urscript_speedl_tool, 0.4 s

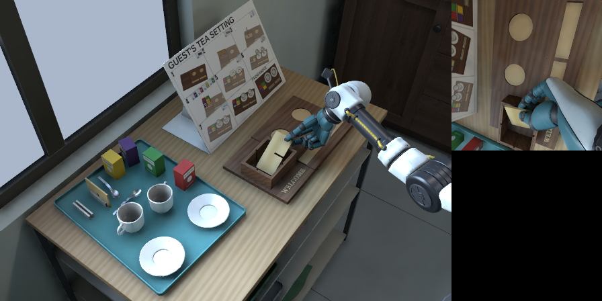R 166 981 976, -89 40 -22, 30 87 39, 0, tips 15 39 124, 24 53 126, 7 55 125, -10 40 60, -21 40 54. Base. Camera 1061, -1 72 69, 100 1 0

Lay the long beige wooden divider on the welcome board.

speedl(in_tool([0.010, -0.029, -0.015, 0.00, 0.00, 0.00]), a=5)
rq_move(255)
set_thumb([0.002, -0.004, 0.001])
set_index([0.001, 0.002, 0.000])
set_middle([0.000, 0.000, 0.000])
set_ring([0.000, 0.002, -0.004])
set_little([-0.001, 0.003, -0.006])
set_base([0.000, 0.000, 0.000])
